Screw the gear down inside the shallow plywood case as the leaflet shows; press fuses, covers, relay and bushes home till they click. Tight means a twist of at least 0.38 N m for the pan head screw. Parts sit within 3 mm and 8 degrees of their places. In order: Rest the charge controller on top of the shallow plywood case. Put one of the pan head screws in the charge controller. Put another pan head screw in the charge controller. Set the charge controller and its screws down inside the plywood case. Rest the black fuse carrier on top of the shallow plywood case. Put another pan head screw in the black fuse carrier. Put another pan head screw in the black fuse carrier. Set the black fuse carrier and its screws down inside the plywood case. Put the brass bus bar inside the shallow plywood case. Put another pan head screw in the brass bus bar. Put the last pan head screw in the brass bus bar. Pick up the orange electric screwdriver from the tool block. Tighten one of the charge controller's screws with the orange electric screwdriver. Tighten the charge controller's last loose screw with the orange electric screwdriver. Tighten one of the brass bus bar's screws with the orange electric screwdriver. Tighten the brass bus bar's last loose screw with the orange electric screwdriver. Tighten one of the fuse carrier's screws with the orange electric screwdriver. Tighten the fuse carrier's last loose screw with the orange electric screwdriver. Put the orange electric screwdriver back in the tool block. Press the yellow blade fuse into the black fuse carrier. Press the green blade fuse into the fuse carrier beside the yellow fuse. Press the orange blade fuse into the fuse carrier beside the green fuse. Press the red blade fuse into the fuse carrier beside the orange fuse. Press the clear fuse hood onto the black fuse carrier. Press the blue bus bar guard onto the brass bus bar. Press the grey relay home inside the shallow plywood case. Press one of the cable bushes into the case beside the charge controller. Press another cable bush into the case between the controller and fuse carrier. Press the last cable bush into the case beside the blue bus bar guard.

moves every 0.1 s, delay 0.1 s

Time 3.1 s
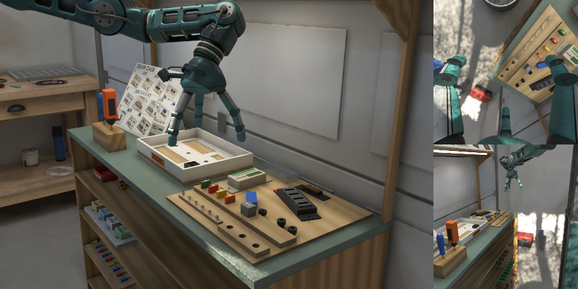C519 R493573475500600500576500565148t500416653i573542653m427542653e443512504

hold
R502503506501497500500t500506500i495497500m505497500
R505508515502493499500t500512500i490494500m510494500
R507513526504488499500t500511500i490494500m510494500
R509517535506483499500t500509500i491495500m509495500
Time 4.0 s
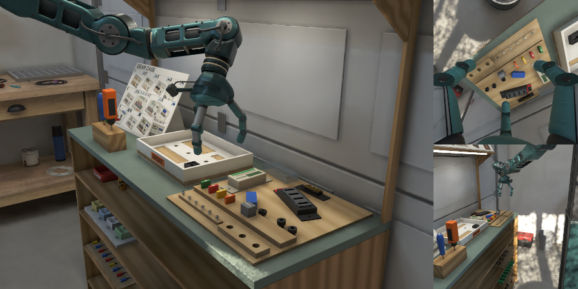C519 R498585501500599513540488591109t500434653i553531653m447531653e439527517

R497522549506474499500t500508500i497498500m503498500
R494521550506473498500t500508500i497498500m503498500
R490520549505473498500t500501500i492495500m508495500
R487520548504472498500t500516499i473484496m527484496
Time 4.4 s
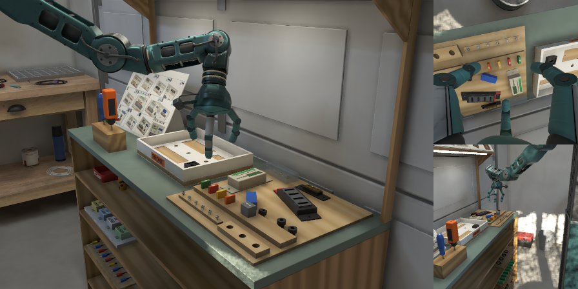C519 R495594523495598520501480598097t500442653i549528653m451528653e433539527

R483519547504471498500t500501500i500500499m501500500
R479518547503470498500t500506499i497498499m503498499
R477517544502469498500t500494500i513508501m487508501
R474517542502469498500
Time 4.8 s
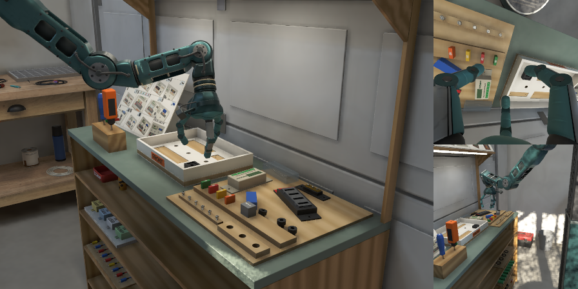C519 R487602543488597520457477588082t500448652i541524652m459524652e421551536

R472515539501470497500
R470513536501470497500
R468511533500469496500
R467510530499469496500
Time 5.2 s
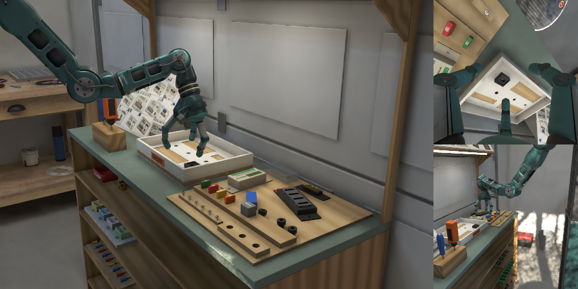C519 R474608559485598514422480559094t500444653i548528653m452528653e407561540

R468508526499472496500
R471505521499475495500
R477503516499479496500
R483502511499484497500
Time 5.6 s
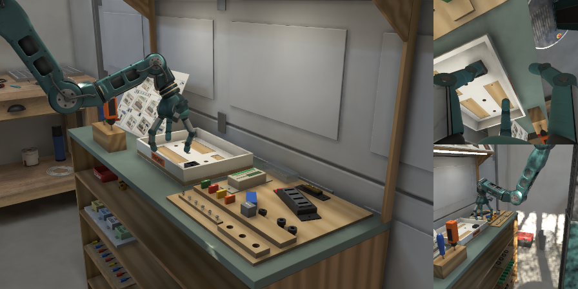C519 R461611568488599506404487525094t500444653i548528652m452528653e394568541

R490501506500491498500
R496501502
hold
hold
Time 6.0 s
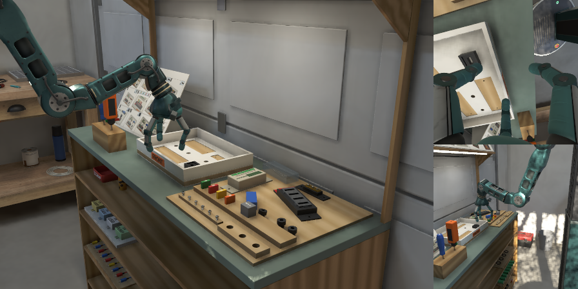C519 R459611569490599505402489517094t500444653i548528652m452528653e391569540

hold
B500500498
B500500492
B500500484
B500500475
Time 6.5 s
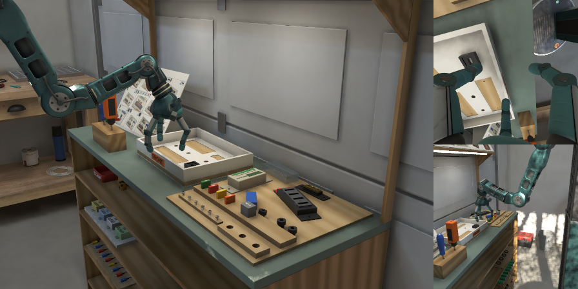C519 R459611568490599505402489519094t500444653i548528652m452528653e392569539

B500500467
B500500460
R500500499 B500500453
B500500446
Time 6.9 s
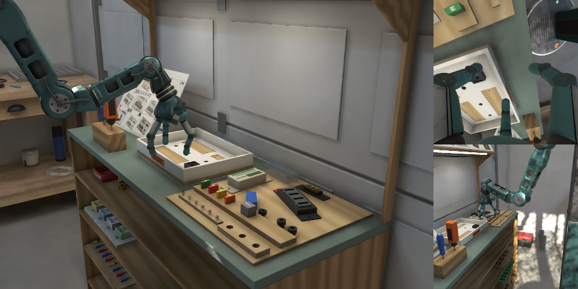C519 R465611556490599506405489529094t500444653i548528652m452528653e394569534

B500500440
B500500435
R500500499 B500500431
B500500426
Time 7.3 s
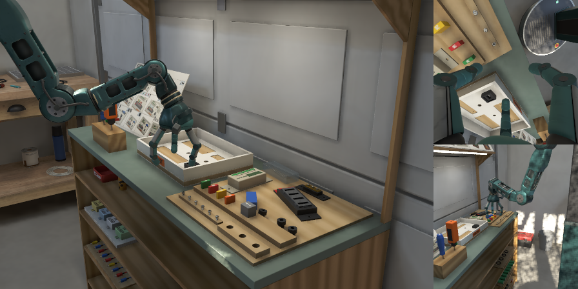C519 R471611533492599508412489546094t500444653i548528652m452528653e398569524

B500500422
B500500419
B500500418
B500500417
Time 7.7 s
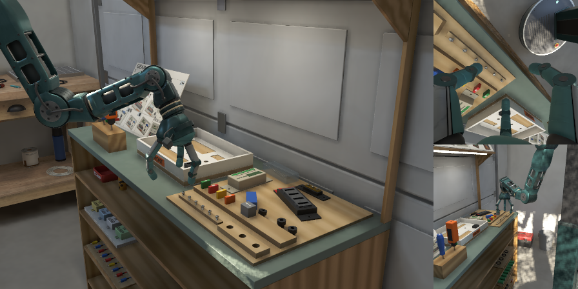C519 R472611504494599510425489565094t500444653i548528652m452528653e399569512

B500500416
B500500416
B500500417
B500500420
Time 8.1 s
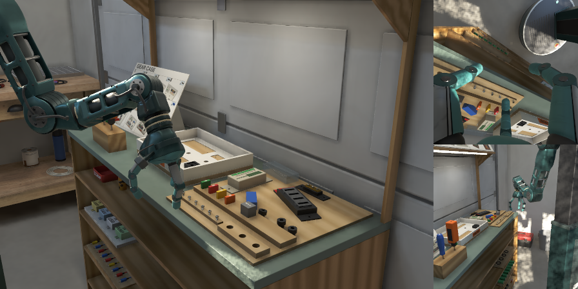C519 R466611473496599511444489582094t500444653i548528652m452528653e397569499

B500500423
B500500426
B500500430
B500500435
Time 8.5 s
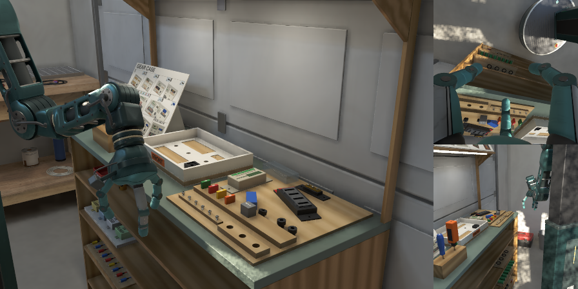C519 R454611447499599512464489593094t500444653i548528652m452528653e393569489

B500500442
B500500448
B500500454
B500500461
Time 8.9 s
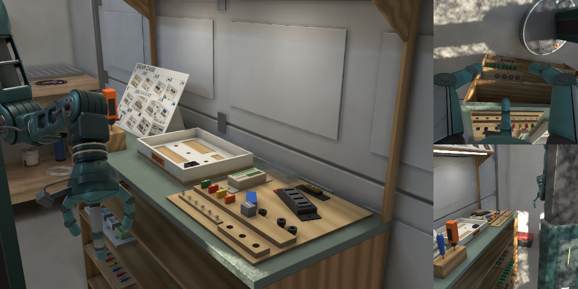C519 R441611430501599512480489597094t500444653i548528652m452528653e389569482

R501500501 B500500468
B500500476
B500500484
hold
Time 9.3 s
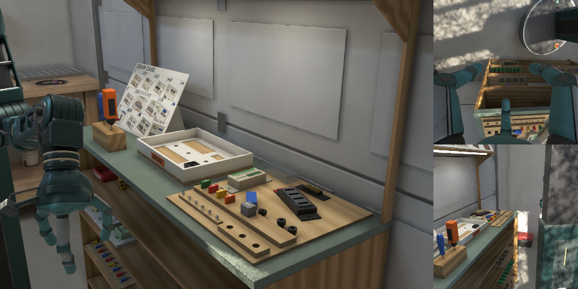C519 R434611422502599511489489599094t500444653i548528652m452528653e386569479

B505500499
B516500501
R502500500 B530500500
R504502498 B543500500
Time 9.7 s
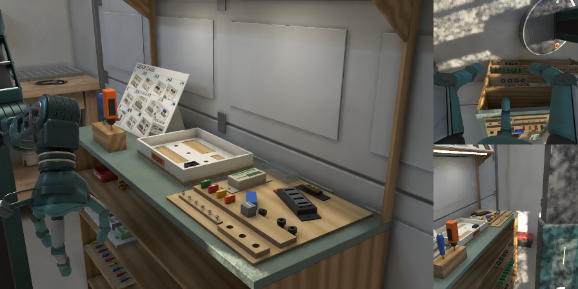C519 R436610420502599511490489599094t500444653i548528652m452528653e392569475

B553500500
B559500501
B561500501
B560500500
